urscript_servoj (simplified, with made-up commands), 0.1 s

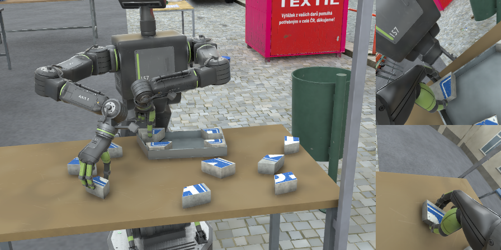R joints 91 43 -103 85 55 -87 105, 583 -332 41, 0 -1 -100, 52 -85 1, 43, tips 15 17 125, 24 74 126, 6 74 126, -10 40 66, -21 39 59. L joints 87 -6 -95 81 125 -97 -108, 283 -84 57, -4 0 -100, 96 -29 -4, 52, tips 15 -13 125, 24 -80 125, 7 -80 125, -10 -42 56, -22 -42 51. Torso joints 385. Base. Camera 1871 -469 705, -88 30 -36, 33 94 -3
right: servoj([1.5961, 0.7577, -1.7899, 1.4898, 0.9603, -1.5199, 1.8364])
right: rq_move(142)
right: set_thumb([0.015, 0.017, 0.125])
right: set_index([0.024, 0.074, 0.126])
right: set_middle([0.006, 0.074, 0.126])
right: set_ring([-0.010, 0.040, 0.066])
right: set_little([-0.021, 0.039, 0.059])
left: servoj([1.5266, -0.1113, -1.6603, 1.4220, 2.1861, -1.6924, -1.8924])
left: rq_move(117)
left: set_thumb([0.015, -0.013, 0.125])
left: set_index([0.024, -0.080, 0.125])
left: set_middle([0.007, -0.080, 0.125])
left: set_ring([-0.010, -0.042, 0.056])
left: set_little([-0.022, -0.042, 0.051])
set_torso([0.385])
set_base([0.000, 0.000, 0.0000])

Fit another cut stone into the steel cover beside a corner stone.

right: servoj([1.5951, 0.7577, -1.7905, 1.4902, 0.9604, -1.5193, 1.8366])
right: rq_move(183)
right: set_thumb([0.016, 0.033, 0.121])
right: set_index([0.023, 0.067, 0.124])
right: set_middle([0.006, 0.068, 0.123])
right: set_ring([-0.010, 0.040, 0.064])
right: set_little([-0.021, 0.039, 0.057])
left: servoj([1.5174, -0.1182, -1.6661, 1.4095, 2.1812, -1.6951, -1.8969])
left: rq_move(155)
left: set_thumb([0.018, -0.043, 0.118])
left: set_index([0.022, -0.064, 0.123])
left: set_middle([0.006, -0.065, 0.122])
left: set_ring([-0.010, -0.043, 0.056])
left: set_little([-0.021, -0.041, 0.052])
set_base([0.000, 0.000, 0.0001])
